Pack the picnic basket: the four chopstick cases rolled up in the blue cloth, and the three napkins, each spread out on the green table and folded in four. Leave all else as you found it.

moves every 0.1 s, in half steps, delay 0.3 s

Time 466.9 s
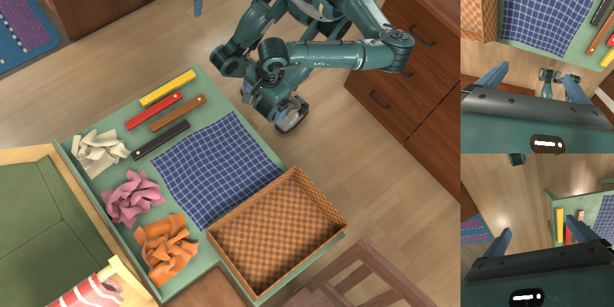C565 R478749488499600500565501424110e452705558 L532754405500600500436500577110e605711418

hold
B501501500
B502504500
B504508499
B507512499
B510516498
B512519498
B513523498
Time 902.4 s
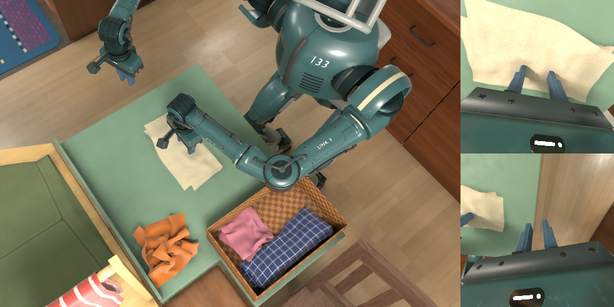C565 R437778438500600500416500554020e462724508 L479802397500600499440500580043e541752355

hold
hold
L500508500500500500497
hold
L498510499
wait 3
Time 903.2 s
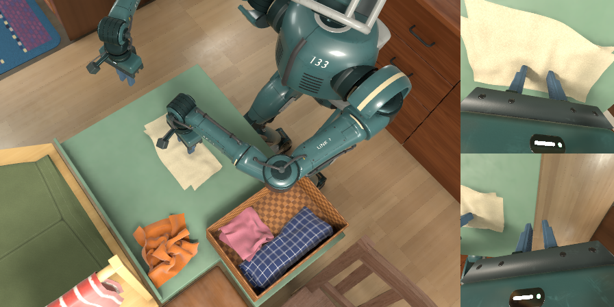C565 R437778438500600500416500554020e462724508 L479802397500600499440501580040e541752355

L500510500502500501497
hold
hold
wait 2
L498508499
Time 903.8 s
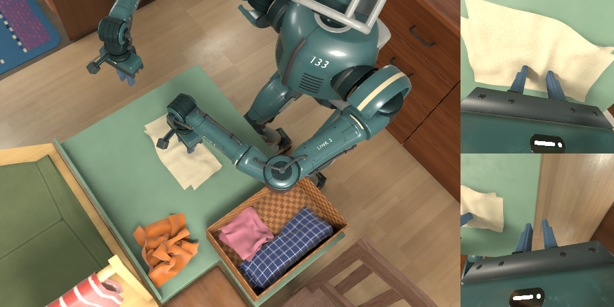C565 R437778438500600500416500554020e462724508 L479802397500600500440500580038e541752355

L498508499500500500496
L500510500
hold
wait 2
L500510500
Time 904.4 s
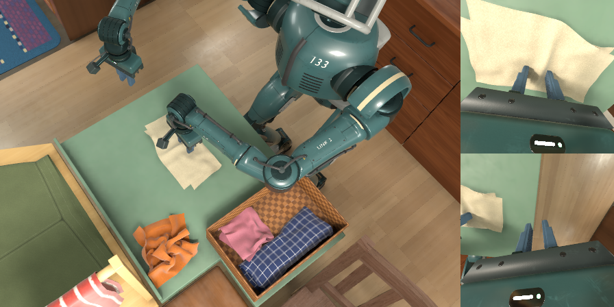C565 R437778438500600500416500554020e462724508 L479802397500600499440500580034e541752355

L500510500501500498496
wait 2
L500508500
hold
L500510500
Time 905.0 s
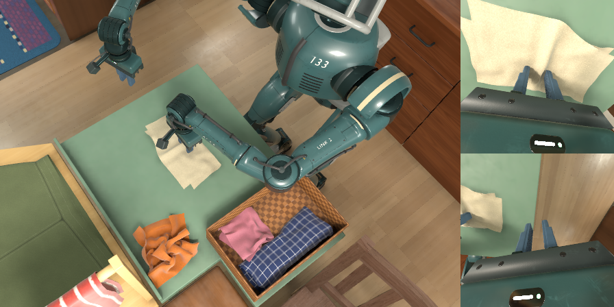C565 R437778438500600500416500554020e462724508 L479802397500600500440500580031e541752355

L500510500502500501497
hold
L500510500500500500497
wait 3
L500508500501500498497
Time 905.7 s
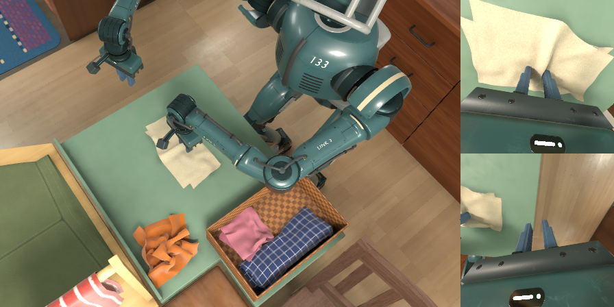C565 R437778438500600500416500554020e462724508 L479802397500600499440500580025e541752355

L500508500501500498508
L500510500
hold
hold
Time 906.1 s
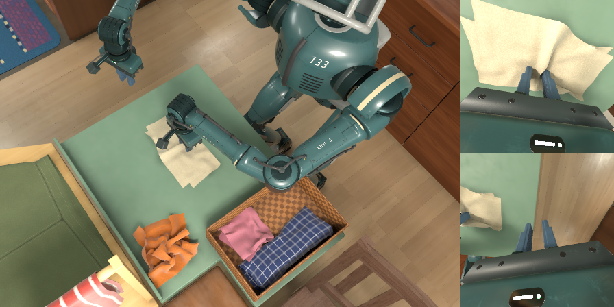C565 R437778438500600500416500554020e462724508 L479802397500600500440500580023e541752355

hold
L500510500500500500497
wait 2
L500508500
hold
L500510500
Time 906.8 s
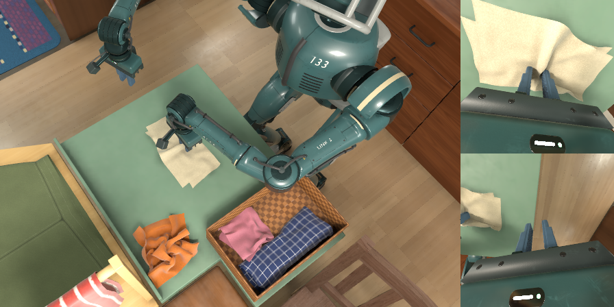C565 R437778438500600500416500554020e462724508 L479802397500600499440500580021e541752355

L500510500502500501496
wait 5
L500508500501500498496
hold
L499510502
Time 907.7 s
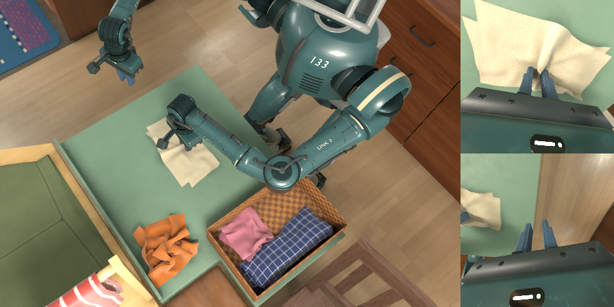C565 R437778438500600500416500554020e462724508 L479802397499600500440500580017e541752355

hold
L500510500500500500500
hold
L500510500500500500496
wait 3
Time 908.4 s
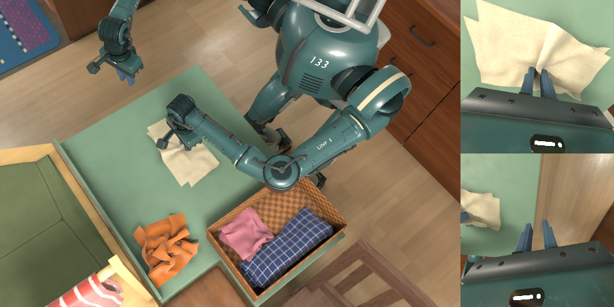C565 R437778438500600500416500554020e462724508 L479802397500600500440500580014e541752355

hold
hold
L500508500500500500497
L500510500
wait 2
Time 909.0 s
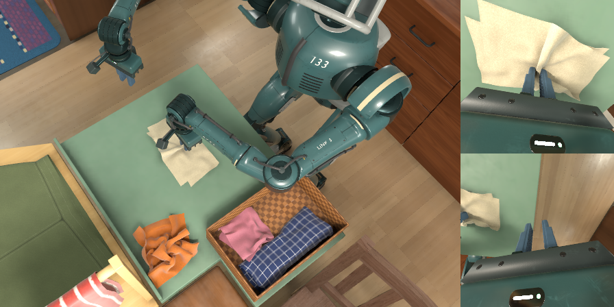C565 R437778438500600500416500554020e462724508 L479802397500600500440500580010e541752355

hold
hold
L500510500501500498497
hold
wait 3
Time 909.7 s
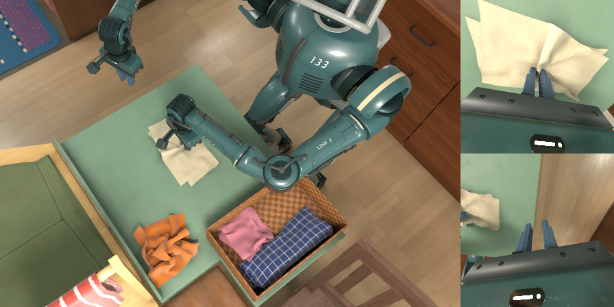C565 R437778438500600500416500554020e462724508 L479802397500600500440500580008e541752355

hold
hold
hold
hold
L500508500
L500510500
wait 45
L500508500
L500510500
hold
hold
hold
hold
hold
hold
hold
hold
hold
L500508500
hold
hold
L500506500
hold
hold
L500502500
L500496500
L500484500
L500474500
L500462500499500502495
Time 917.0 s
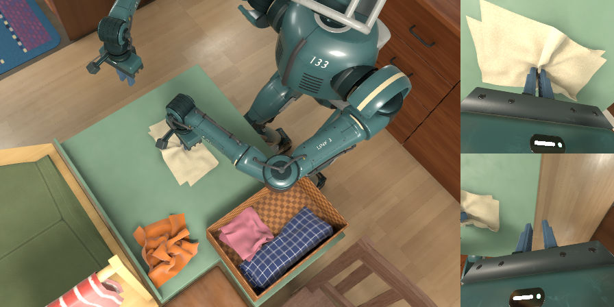C565 R437778438500600500416500554020e462724508 L479802397500600500440500580006e541752355

L500454500
L498452499
L500454497
L498454496
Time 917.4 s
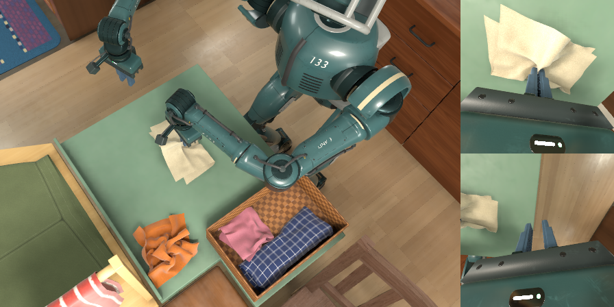C565 R437778438500600500416500554020e462724508 L479795397500600499440500580002e540749355

L499454492
L497454488
L496458485
L496464485
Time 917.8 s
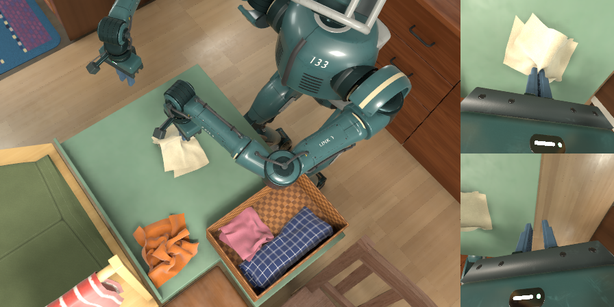C565 R437778438500600500416500554020e462724508 L479785396500600500440500580002e540745354

L496468485e502478494
L497478488e502480497
L498488493
L498496496
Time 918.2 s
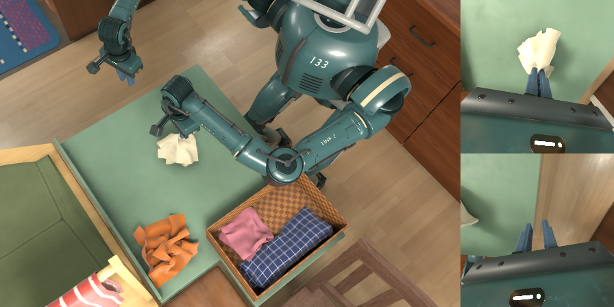C565 R437778438500600500416500554020e462724508 L478776393500600500440500580002e540740354

hold
hold
hold
hold
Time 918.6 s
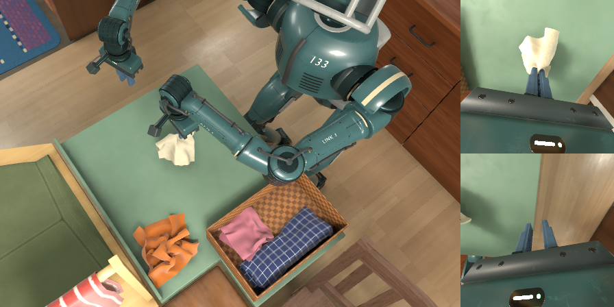C565 R437778438500600500416500554020e462723508 L478774392500600500440500580002e540737354

hold
hold
hold
hold
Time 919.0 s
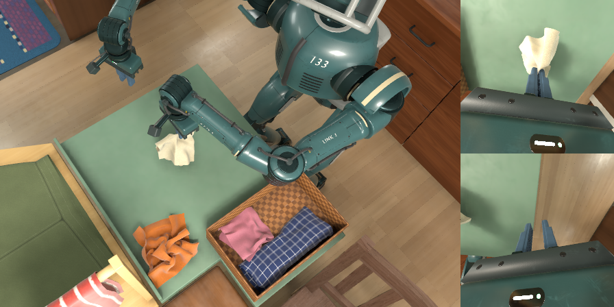C565 R437778438500600500416500554020e462723508 L478774392500600500440500580002e540737354

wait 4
R499502494500502500500
R498504489498506499500
R497506480497514498500
R496508472495518496500
R494510464494522495500
R495510459492526494500
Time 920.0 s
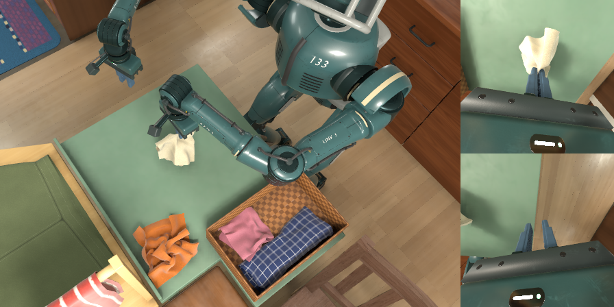C565 R436778437500600500417501556020e461723508 L478774392500600500440500580002e540737354

R494510458493526492500
R494512458495526494500
R494512458495526494500
R494512458493528492500
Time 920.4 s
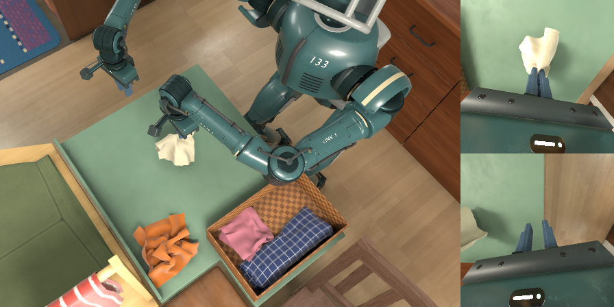C565 R435780429504600495428506569020e460724502 L478774392500600500440500580002e540737354

R493512455493528492500
R494512458496526492500
R494510461496522492500
R495508466495520494500
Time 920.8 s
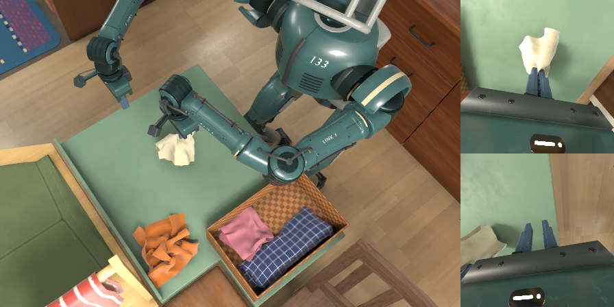C565 R434783420508599489443513581020e459726495 L478774392500600500440500580002e540737354

R497506478496514495500
R498504489500508497500
R499502494500504500500
hold
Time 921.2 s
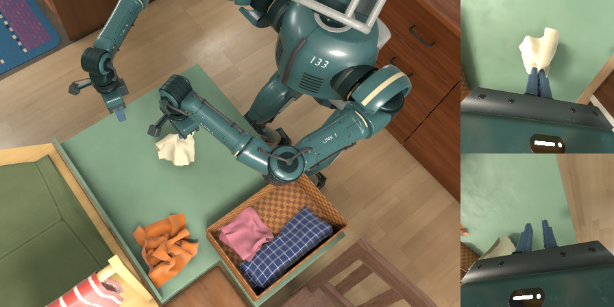C565 R433785411512598484460519590020e458728488 L478774392500600500440500580002e540737354

hold
L500500497500504500500
L499500492500508500500
L497500483500514500500
